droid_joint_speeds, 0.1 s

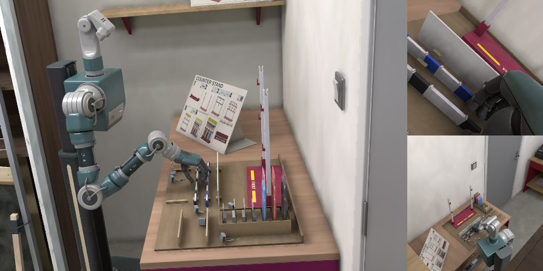R joints 3 13 -15 130 17 -82 0, 454 -60 39, 14 7 -99, 89 42 15, 24, tips 15 27 124, 21 66 125, 4 66 125, -13 67 121, -28 69 109. Torso joints 664. Base. Camera 1059 -1730 903, -30 88 -36, 95 29 -8

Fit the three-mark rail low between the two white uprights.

[-0.04, 0.00, -0.02, -0.02, -0.02, 0.06, -0.01, 0.75, 0.000, 0.000, 0.000, 0.000, 0.000, 0.000, 0.000, 0.000, 0.000, 0.000, 0.000, 0.000, 0.000, 0.000, 0.000, 0.000, 0.000, 0.000, 0.00]
